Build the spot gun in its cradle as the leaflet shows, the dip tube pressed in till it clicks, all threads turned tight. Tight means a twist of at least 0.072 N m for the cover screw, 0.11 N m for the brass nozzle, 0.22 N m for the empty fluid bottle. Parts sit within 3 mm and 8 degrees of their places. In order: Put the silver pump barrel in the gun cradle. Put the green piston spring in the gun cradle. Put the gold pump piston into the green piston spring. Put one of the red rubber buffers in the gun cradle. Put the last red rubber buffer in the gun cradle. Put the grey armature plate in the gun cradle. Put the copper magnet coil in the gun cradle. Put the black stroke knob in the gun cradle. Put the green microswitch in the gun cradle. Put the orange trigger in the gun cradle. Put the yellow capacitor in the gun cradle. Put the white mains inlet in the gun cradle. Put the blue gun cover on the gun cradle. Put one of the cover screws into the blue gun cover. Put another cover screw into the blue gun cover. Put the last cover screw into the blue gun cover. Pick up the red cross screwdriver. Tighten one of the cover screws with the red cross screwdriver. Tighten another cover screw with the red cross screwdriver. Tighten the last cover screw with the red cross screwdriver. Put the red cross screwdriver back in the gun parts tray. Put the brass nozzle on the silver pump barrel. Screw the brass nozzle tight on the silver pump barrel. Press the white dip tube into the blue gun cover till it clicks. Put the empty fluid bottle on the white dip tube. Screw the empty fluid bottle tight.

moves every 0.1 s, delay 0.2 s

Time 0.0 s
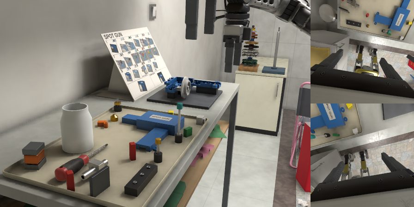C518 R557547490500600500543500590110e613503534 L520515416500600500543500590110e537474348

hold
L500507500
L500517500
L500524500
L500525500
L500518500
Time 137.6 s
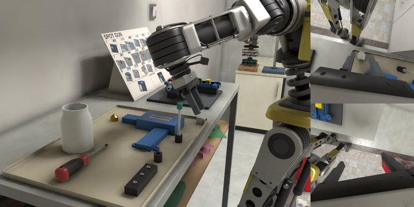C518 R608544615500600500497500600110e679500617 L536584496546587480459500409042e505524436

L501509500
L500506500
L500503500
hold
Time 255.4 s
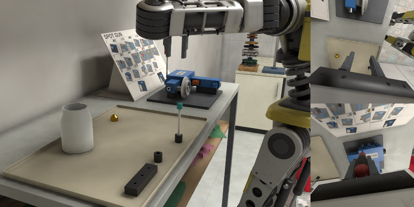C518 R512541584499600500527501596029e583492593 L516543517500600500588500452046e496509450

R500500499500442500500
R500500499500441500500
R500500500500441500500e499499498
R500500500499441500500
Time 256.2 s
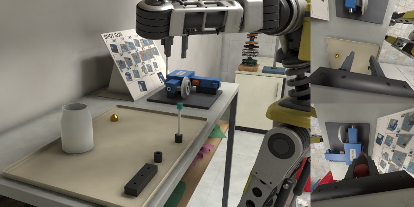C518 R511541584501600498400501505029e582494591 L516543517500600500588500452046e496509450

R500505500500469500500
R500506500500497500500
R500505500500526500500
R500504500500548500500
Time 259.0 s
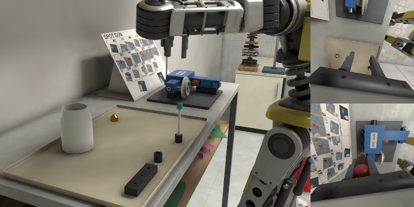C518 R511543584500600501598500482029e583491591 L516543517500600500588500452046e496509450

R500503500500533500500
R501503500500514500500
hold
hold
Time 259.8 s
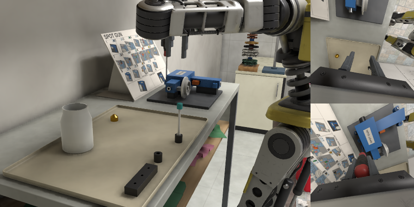C518 R511543584501600502583500444029e583491591 L516543517500600500588500452046e496509450

R500494500
R500493500
R500494500
hold
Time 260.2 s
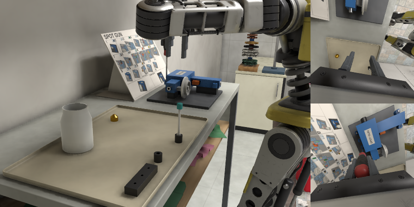C518 R511542584501600501585500448029e583490591 L516543517500600500588500452046e496509450

hold
R500499500
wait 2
R500489500500496500500
R501479501500490500500
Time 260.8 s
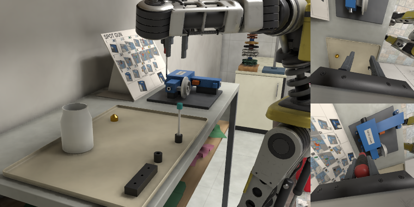C518 R511541584501600501585500447029e583490590 L516543517500600500588500452046e496509450

R502479503500474500500e500489497
R502486505499459499500e501491497
R502490507499452499500
R503493507499449499500
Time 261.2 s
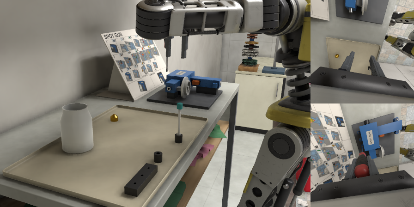C518 R512534585501600501594500466029e583487589 L516543517500600500588500452046e496509450

R503495507499448499500
R503497507499448499500
R503498507499448499500
R503498507499447500500e503500505
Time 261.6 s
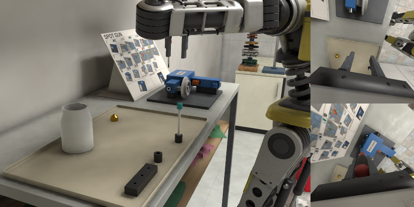C518 R513530588501600501592498540029e583486590 L516543517500600500588500452046e496509450

R503498507499447500500e503497504
R503498506499448500500
R502499506499448500500
R503500507499448500500
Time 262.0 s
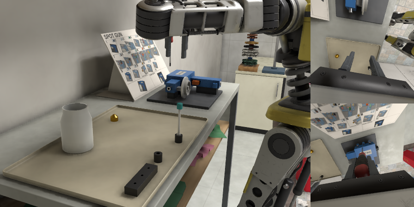C518 R514530591502600500535499594029e585486592 L516543517500600500588500452046e496509450

R503500507499448499500
R503501506500448499500e502500502
R502501506499447500500e503499503
R503501507499447500500e504501505
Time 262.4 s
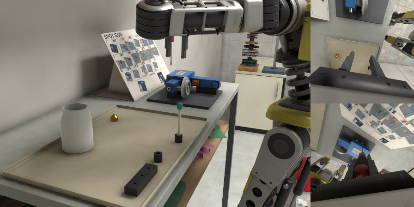C518 R516529594502600500458501591029e585488594 L516543517500600500588500452046e496509450

R503502507499448500500e502503505
R503503506499448500500e504503506
R503503506499448500500e504503506
R503503507499448500500e503503505
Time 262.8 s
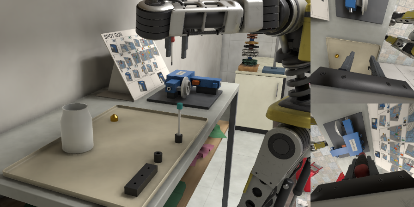C518 R517530597502600500406502533029e587488596 L516543517500600500588500452046e496509450

R503505507498448500500e502505505
R502506506498448500500e502504504
R502508506499449500500e502504504
R503509506499452500500e503505505
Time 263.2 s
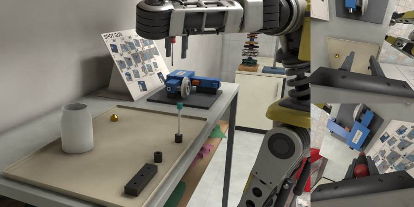C518 R518532599502600499410502456029e588490598 L516543517500600500588500452046e496509450

R503511505499464500500
R501510503500478500500
R500507501500488500500
R500504500500493500500
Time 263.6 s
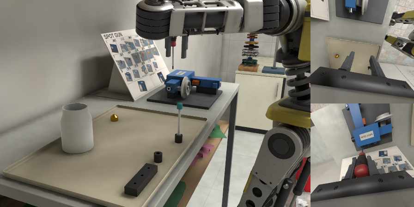C518 R519536602503600499458500409029e589492600 L516543517500600500588500452046e496509450

hold
R500501500500499500500
hold
hold
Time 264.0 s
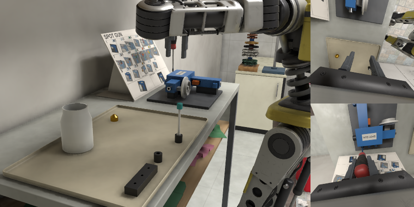C518 R519538602503600500470500404029e589494601 L516543517500600500588500452046e496509450

hold
R501501500500502501500
R501503500500503501500
R501504501500504501500
R500504500500504500500
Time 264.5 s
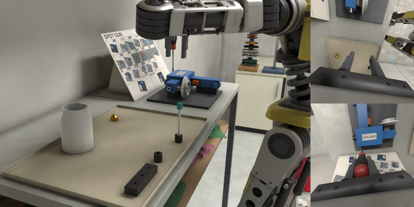C518 R519539602502600500470500405029e590494601 L516543517500600500588500452046e496509450

R500504500500503500500
R500504499
R500504500
R500504500500503500500
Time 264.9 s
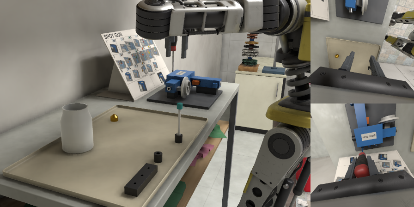C518 R520541602502600500465500406029e590495602 L516543517500600500588500452046e496509450

R500503500500516500500
R500502500500531500500
R500502500500538500500e499497500
R500502500500539500500
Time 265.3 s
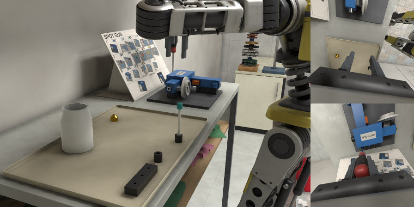C518 R520542602501600499455500411029e591496602 L516543517500600500588500452046e496509450

R500502500500540500500
R499502501500541500500
R499502501500546500500
R500503500500552500500e501499502
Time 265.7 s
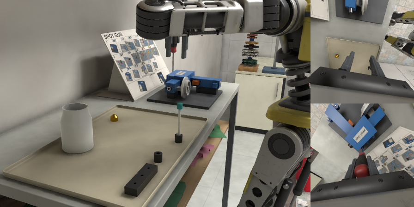C518 R520542602501600499413500451029e591495603 L516543517500600500588500452046e496509450

R500503500500555500500
R500503501500556500500
R499503501500556500500e501498501
R500503501500556500500
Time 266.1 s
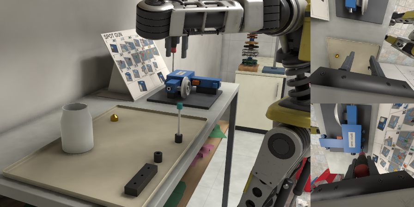C518 R520542602499600498403500525029e592495603 L516543517500600500588500452046e496509450

R500503500500556500500
R500503500500555500500
R499503501499555500500e500497500
R499503501499556500500
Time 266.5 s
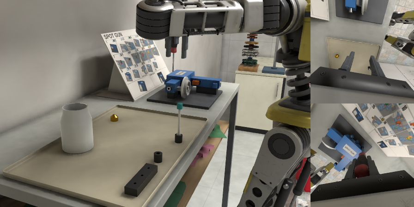C518 R520542602498600499455500589029e592494604 L516543517500600500588500452046e496509450

R500503500500556500500
R500503500500556500500
R500503501500556500500e499497499
R500503501500555500500
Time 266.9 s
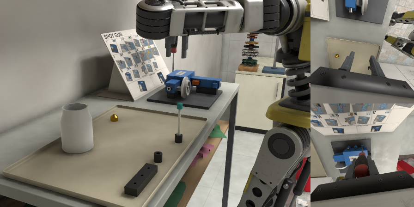C518 R520542602498600500536500593029e592493604 L516543517500600500588500452046e496509450

R500503500500555500500
R500503500500556500500e499498498
R500503500500556500500
R500503500500556500500
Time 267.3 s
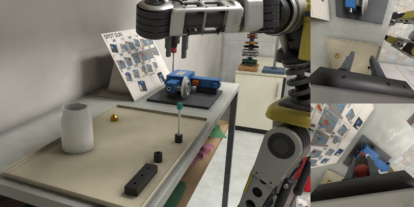C518 R520542602499600502594501535029e592492603 L516543517500600500588500452046e496509450

R499503500500556500500e498497497
R499503501499556500500
R500503501499556500500
R500503500500552500500
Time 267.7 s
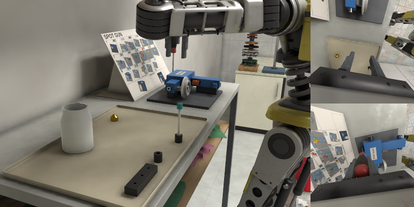C518 R520543602500600502588501452029e591491602 L516543517500600500588500452046e496509450

R500503500500532500500e499498499
R499503500500511500500
hold
hold
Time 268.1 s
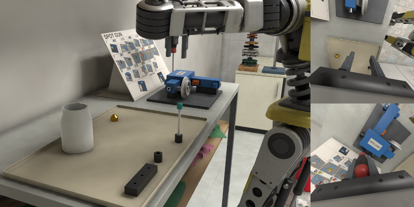C518 R520543602501600501537500407029e591490602 L516543517500600500588500452046e496509450

R500498500
R500494500500495500500
R500493500500475500500
R500496499500453500500
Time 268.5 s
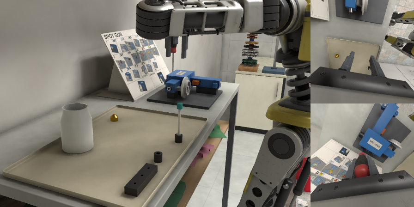C518 R520542602501600501536500407029e591490601 L516543517500600500588500452046e496509450

R500499500500443500500e501500501
R500500500500442500500
R500500500500442500500
R500500500500442500500
